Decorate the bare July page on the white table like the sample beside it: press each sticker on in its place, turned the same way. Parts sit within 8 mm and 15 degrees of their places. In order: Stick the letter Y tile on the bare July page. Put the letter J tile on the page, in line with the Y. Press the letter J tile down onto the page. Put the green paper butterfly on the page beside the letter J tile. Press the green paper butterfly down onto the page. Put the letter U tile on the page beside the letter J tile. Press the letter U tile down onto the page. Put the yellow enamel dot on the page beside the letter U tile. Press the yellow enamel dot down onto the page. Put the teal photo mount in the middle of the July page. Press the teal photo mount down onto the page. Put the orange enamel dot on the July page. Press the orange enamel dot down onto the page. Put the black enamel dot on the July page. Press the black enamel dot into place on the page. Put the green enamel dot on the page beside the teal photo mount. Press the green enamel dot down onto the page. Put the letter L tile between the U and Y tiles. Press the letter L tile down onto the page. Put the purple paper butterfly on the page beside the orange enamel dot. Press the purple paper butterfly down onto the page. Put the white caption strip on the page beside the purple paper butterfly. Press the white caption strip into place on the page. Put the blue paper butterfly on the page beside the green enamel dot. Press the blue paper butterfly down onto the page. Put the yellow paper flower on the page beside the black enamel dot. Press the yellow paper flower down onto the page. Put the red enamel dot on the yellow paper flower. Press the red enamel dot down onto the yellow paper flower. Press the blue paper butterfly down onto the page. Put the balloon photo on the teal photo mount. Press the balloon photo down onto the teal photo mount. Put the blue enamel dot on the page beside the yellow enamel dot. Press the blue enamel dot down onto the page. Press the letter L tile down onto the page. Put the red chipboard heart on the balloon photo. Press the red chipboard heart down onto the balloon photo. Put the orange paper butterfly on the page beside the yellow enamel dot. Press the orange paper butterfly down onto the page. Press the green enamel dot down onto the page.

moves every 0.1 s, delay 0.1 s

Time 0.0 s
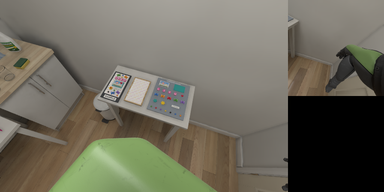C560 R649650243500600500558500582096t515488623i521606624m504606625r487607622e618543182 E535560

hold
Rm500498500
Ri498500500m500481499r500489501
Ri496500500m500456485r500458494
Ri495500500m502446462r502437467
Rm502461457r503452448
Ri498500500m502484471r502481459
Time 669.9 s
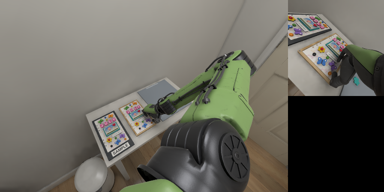C548 R512666353505600496426506567019t516522606i517570608m507543574r490540566e575560334 E449548

R503501504500500501500t500500499i500496498m500500499r500500499
R501500501t500501500i500497500m500500501r500500501
R500500500500500500500t501503500r500500501
Rt501504501
R500501500500500501500t501504499i501496499m500500499r500500499
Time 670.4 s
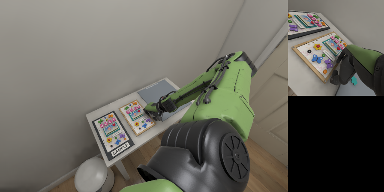C548 R513667355504600496425505566015t517525606i517566607m507543574r490540566e576560334 E449548

R500504500499498505500t500500499i500499500m499500500
R501507500498497509500t500503499i500496499m500500498r500500498
R501506499499498508500t500500501i500502501m500500501r500500501
R499504499501499505500m500500501r500500501
R497502499502500503500
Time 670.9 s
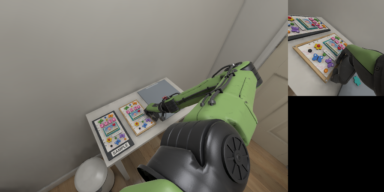C548 R512669355494600494423499564009t517529606i518563607m506543573r490540565e581567328 E449548

R497501498
hold
R499500499500500501500
R499500500
hold
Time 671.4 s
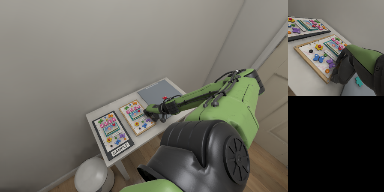C548 R512669354491600496423496564011t517528606i518566608m506543574r490540566e584570325 E449548

hold
hold
hold
hold
R499500499
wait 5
R499500499501500500500
hold
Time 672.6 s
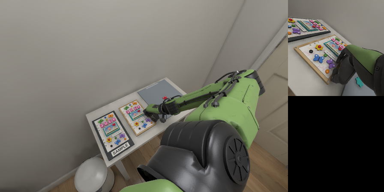C548 R511669354491599496423495564012t517528606i518566608m506543574r490540566e584571324 E449548

Ri499500500
R500500500
hold
R501500501499500500500i500501500
R502499502499500498500
R502495501498501495500
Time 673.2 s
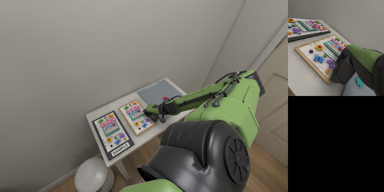C548 R511669354491599496423495564012t517528606i517566608m506543574r490540566e584571324 E449548

R500493500497502492500
R500495500497502494500
R499498500
R500499500500500499500
hold
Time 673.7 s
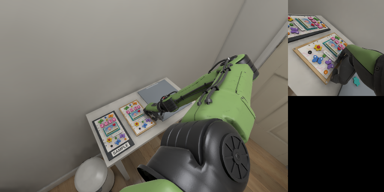C548 R512667354499600493425504566012t517528607i517567608m506543574r490540566e578562332 E449548

hold
R499499500502500497500
R499496499504501495500
R499494499505503494500
R499494500505503495500t499496500i499504500
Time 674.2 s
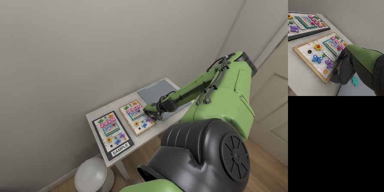C548 R512666354504600497425505566012t517528607i517567608m506543574r490540566e575560334 E449548

R496495502503501499500t499490501i499510499
R493497505499497503500t499490501
R493499509495494505500t499494500
R493498512492493507500
R496497513490493508500t500500499
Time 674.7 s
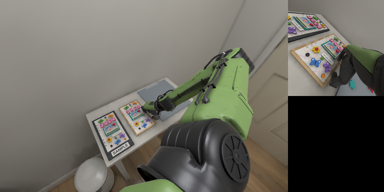C548 R510664356503600497424504565027t516518607i516576607m506543574r490540566e573558336 E449548

R500496512488492508500
R506495511488493508500
R511493511488494508500t499496503i499504504
R515490510487494508500t499491511i499512516
R519487510487494508500t501488516i499512516
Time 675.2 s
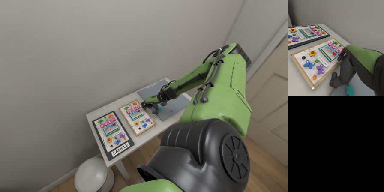C548 R511661363489596473415505552031t516515609i516580611m506543574r490540566e571556338 E449548

R522484510488495507500t500492512
R525481510489496507500
R526480510490497508500t499500501i500499500
R526480510493498507500t499499500
R522487509496500505500
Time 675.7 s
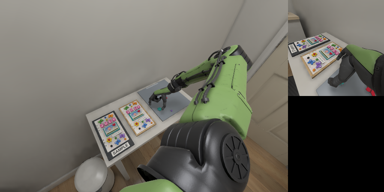C548 R523653367480587455411503545046t515506623i515590624m506543574r490540566e573557336 E449548

R516494507499502503500
R508499503
hold
hold
hold
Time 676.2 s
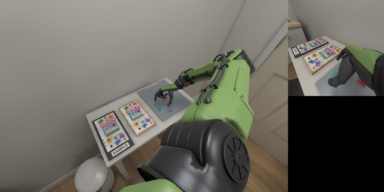C548 R530649370475584453411499546047t515504623i515589624m506543574r490540566e575559335 E449548

hold
hold
hold
hold
hold
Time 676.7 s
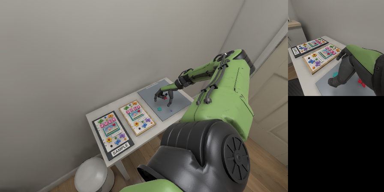C548 R530649370475584453411499546047t515504623i515589624m506543574r490540566e575559335 E449548

hold
hold
hold
hold
hold
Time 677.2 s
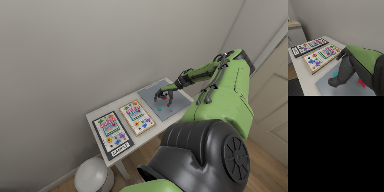C548 R530649370475584453411499546047t515504623i515589624m506543574r490540566e575559335 E449548

done
